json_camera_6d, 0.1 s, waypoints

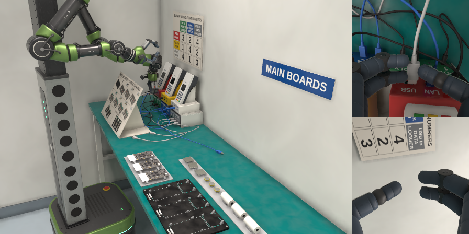R -91 -358 1661, 86 -36 37, -17 -87 -46, 21, tips 0 -20 129, 12 18 131, -12 19 131. L -157 -160 2101, -2 93 37, -43 -35 84, 11, tips 0 18 128, 12 -10 130, -12 -10 130. Base. Camera 1557, 0 -93 -38
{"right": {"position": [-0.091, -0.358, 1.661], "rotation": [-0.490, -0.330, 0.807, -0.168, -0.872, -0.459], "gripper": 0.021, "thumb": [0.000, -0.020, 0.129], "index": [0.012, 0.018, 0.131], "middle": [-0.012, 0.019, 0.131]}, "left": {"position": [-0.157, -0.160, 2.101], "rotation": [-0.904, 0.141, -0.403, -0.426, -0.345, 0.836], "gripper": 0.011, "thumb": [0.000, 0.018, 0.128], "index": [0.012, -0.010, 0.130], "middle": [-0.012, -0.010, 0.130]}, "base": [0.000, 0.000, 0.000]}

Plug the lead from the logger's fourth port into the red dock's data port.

{"right": {"position": [-0.091, -0.358, 1.662], "rotation": [-0.492, -0.328, 0.806, -0.167, -0.873, -0.458], "gripper": 0.022, "thumb": [0.000, -0.020, 0.129], "index": [0.012, 0.018, 0.131], "middle": [-0.012, 0.019, 0.131]}, "left": {"position": [-0.151, -0.142, 2.107], "rotation": [-0.921, 0.128, -0.369, -0.390, -0.350, 0.852], "gripper": 0.000, "thumb": [0.000, 0.012, 0.124], "index": [0.012, -0.004, 0.127], "middle": [-0.012, -0.005, 0.127]}, "base": [0.000, 0.001, 0.000]}
